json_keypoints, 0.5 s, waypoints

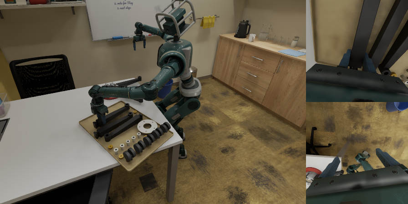R 368 -401 232, 1 0 -100, -70 -72 -1, 110. L 477 515 49, 1 0 -100, -81 58 -1, 36. Base. Camera 84 1297 733, 8 -83 -56, -100 -9 -1
{"right": {"points": [366.6, -400.5, 352.3, 413.0, -354.1, 232.6, 322.5, -447.4, 232.0]}, "left": {"points": [476.0, 514.9, 169.3, 454.3, 530.8, 49.0, 499.7, 498.3, 49.5]}, "base": [0.0, 0.0, 0.000]}

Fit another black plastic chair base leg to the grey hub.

{"right": {"points": [366.8, -400.8, 352.1, 413.2, -354.4, 232.4, 322.6, -447.6, 231.7]}, "left": {"points": [558.5, 451.5, 205.9, 542.9, 446.0, 85.8, 575.5, 456.0, 86.0]}, "base": [-0.2, 0.2, 0.000]}
